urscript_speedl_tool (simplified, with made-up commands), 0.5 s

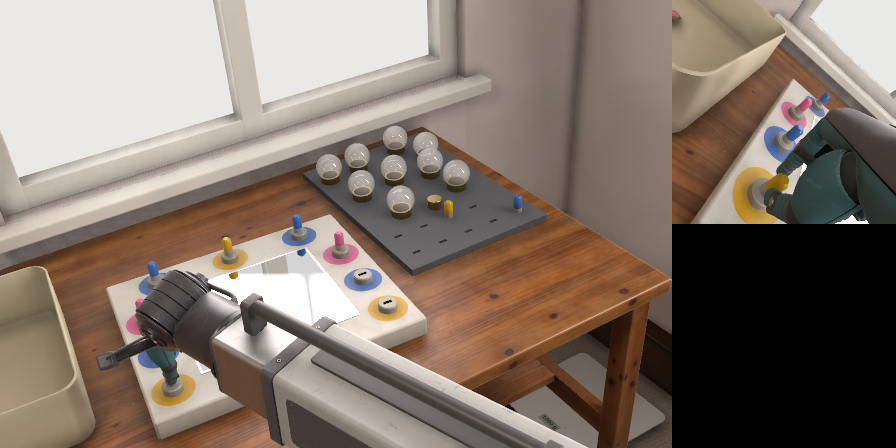R -298 711 774, -4 100 8, -43 -9 90, 0, tips 16 37 122, 15 66 123, 7 32 70, -8 29 64, -18 31 56. Base. Camera 1566, -5 54 84, 100 10 0

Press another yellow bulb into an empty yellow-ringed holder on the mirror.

speedl(in_tool([-0.001, 0.016, -0.046, 0.00, 0.00, 0.00]), a=5)
rq_move(224)
set_thumb([-0.001, -0.023, 0.001])
set_index([0.000, 0.014, 0.001])
set_middle([-0.001, 0.003, 0.020])
set_ring([0.000, 0.000, 0.017])
set_little([0.000, 0.000, 0.018])
set_base([0.000, 0.000, 0.000])
